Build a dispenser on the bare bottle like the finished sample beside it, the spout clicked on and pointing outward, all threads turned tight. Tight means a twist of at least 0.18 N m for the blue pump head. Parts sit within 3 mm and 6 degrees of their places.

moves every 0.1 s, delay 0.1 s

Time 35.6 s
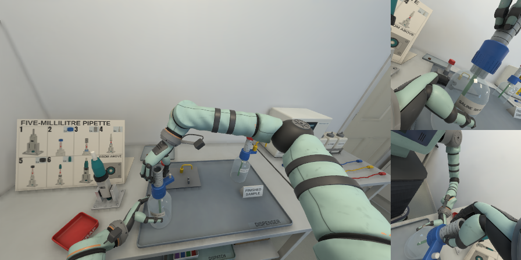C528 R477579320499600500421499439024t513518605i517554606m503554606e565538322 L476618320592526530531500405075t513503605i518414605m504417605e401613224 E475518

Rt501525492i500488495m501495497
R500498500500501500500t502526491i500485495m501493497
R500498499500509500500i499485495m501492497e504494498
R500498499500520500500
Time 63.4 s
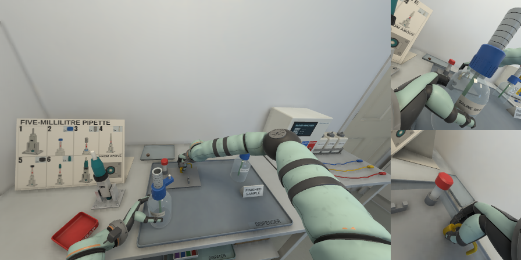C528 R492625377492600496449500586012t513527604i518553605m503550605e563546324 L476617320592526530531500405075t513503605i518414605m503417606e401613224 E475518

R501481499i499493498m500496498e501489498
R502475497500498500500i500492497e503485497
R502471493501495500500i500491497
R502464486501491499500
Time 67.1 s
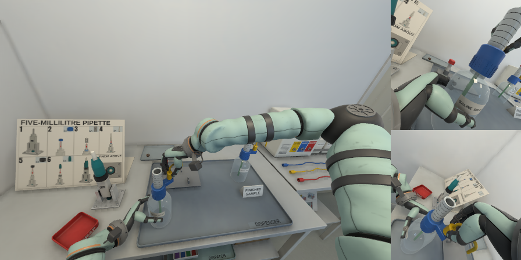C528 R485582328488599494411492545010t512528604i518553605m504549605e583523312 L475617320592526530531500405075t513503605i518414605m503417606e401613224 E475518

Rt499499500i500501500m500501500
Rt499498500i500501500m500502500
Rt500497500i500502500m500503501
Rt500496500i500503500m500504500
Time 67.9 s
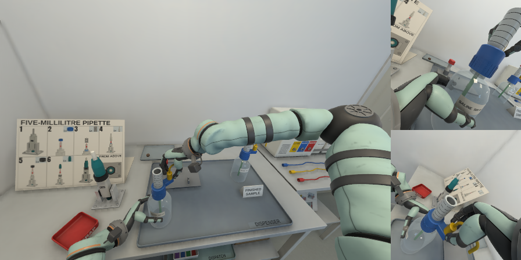C528 R485583328488599494412492546020t512523604i519557605m504554605e582524312 L475617320592526530531500405075t513503605i517414605m503417606e401613224 E475518

R498492497504500493500
R495487496506500488500t501503500i500499500m500498500
R496490497504500491500t500505500i500496500m500496500
R499495498502501497500
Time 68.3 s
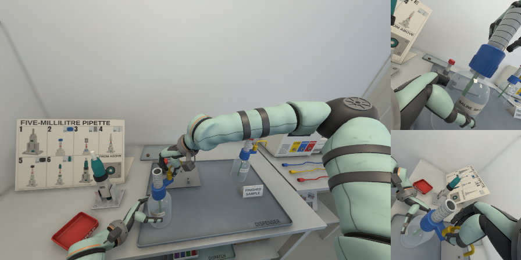C528 R484580328499600500411499546020t513524604i518556605m504555605e578520312 L475617320592526530531500405075t513503605i517414605m503417606e401613224 E475518

Rt500504500i500496500m500496500
Rt500504500i500496500m500496500
Rt500504500i500496500m500496500
Rt500504500i500496500m500496500
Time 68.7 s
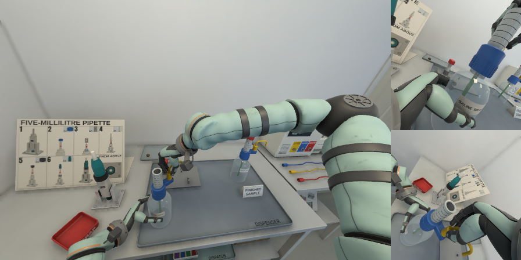C528 R484580328500600501411500547011t513528604i518552605m504551605e577519312 L475617320592526530531500405075t513503605i517414605m503417606e401613224 E475518

Rt500499500i500496500m500501500 Lt501465498m500515499
Rt500499500i500496500m500501500
R500499499t500502500i499500500m500499500
Rt501508498i499498499m500497499
Rt501509498
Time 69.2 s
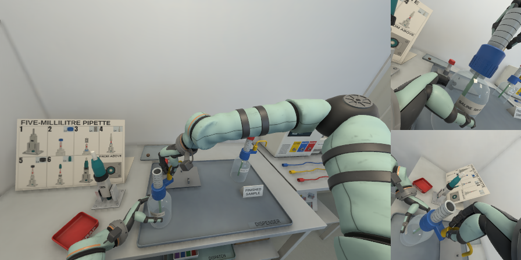C528 R484580328500600501411500547008t513528605i518548606m503550605e577519312 L475617320592526530531500405075t513503605i517414605m503417606e401613224 E475518

R500501499i500497499m500497499
R500504499i500497499m500496499
R500505499t501508498i500496499
R500507500t501507498
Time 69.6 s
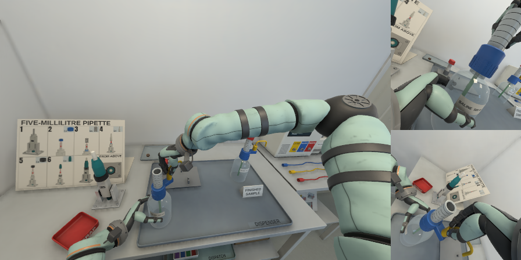C528 R484580328500600501411499546005t513531605i517548605m503550606e577519312 L475618320592526530531500405075t513503605i517414605m503417606e401613225 E475518

R500509500
R501510500i500497499
hold
hold
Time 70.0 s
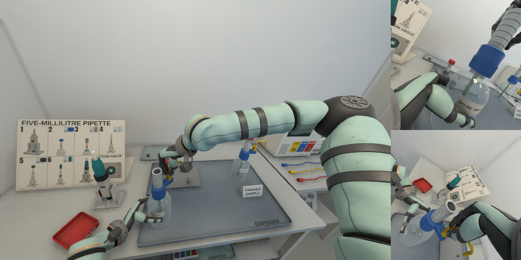C527 R484581328499600501411499546005t513531605i518548605m503549606e576520313 L475618321592526530532500405075t513503605i517413605m503416606e401613225 E475518

R501506500t501506498i500498499m500498499
R501503500t500502500i500499500m500499500
R500500500t500499500i500501500m500501500
R500498500t500498500
Rt500498500i500502500m500503500
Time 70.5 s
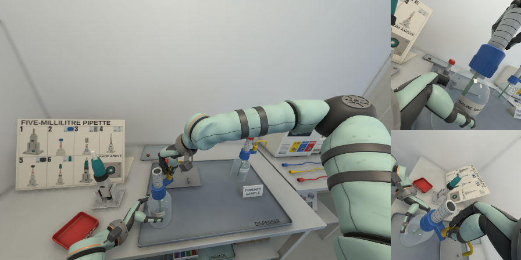C528 R484580328500600501411500547006t512530605i518548605m503550606e577519312 L475617320592526530531500405075t513503605i517414605m503417606e401613225 E475518

R501497499t500497500i500503500m500503500
R501490499t500493500i500507500m500506500e500494497
R500480499t500488500i500512500m500510500
R500471500t500485500i500516501m500514500
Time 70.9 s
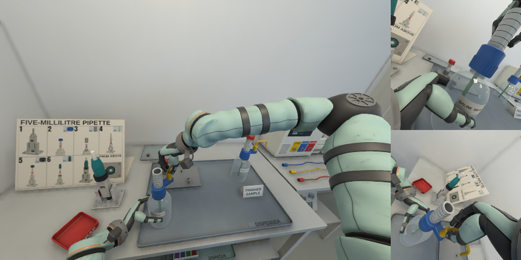C528 R484577328500600501411500547015t512525605i518553605m503554606e577518311 L475617320592526530531500405075t513503605i517414605m503417606e401613224 E475518

R498468505t500485500i500515501m500514500
R493476522500499500500i500510500
R487489539500498500500
R484503548500498500500
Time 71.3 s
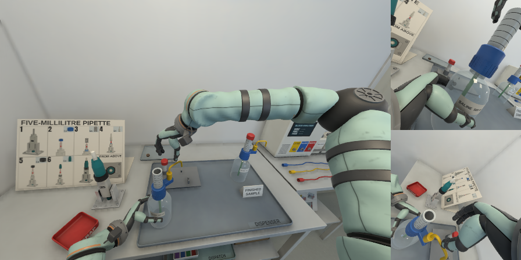C528 R483567333500600500411500546044t512511605i518568606m503568606e576515310 L475618320592526530531500405075t513503605i517414605m503417606e401613224 E475518

R484512550500497500500i500501500
R485517550501497500500e472523517
R485519549501497501500e467524516
R485523547501497501500 Le497496503
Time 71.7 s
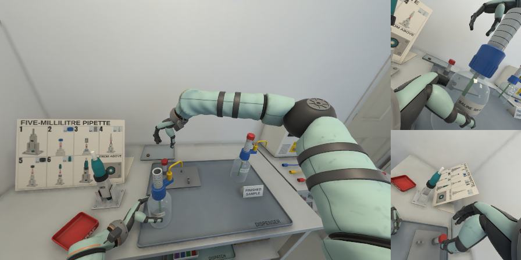C528 R475572357500600499409501541049t512509605i518570605m503570606e565523317 L475617320592526530531500405075t513503605i517414605m503417606e401613224 E475518

R486527543
R491535529502498500500
R497544513
R500540504501499500500
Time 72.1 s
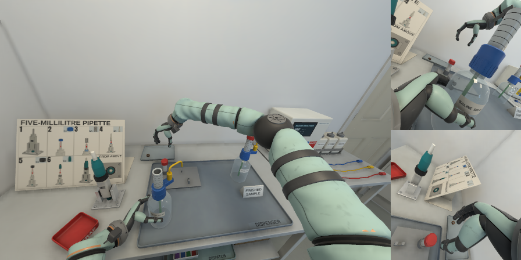C528 R470586372500600500407500538049t512509605i518570605m503570606e552535322 L476618320592526530531500405075t513503605i517414605m503417606e401612224 E475518

R500532500
R501524499
R500518498
R500509498
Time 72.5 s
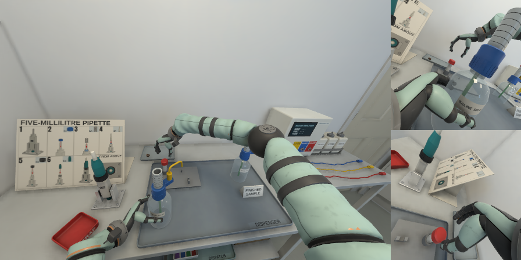C528 R470600373500600500407500537049t512509605i518570605m503570606e551544324 L476618320592526530531500405075t513503605i517414605m503417606e400612224 E475518

hold
hold
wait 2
R501505499t500501500m501499500
R501511500i500499500
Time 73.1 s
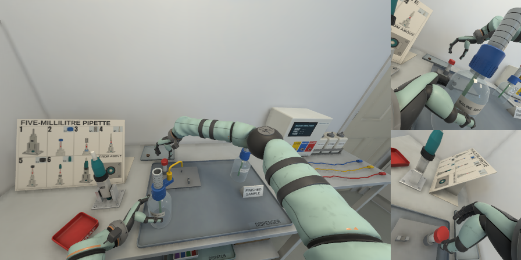C528 R470602373500600500407500537049t512509605i518570605m503570606e551545324 L476618320592526530531500405075t513503605i517414605m503417606e400612224 E475518

R500514500
R500515499t500502500i500498500m500497500
R501514498t500504500i500495500m500494500
R501512498t500504500e496506500
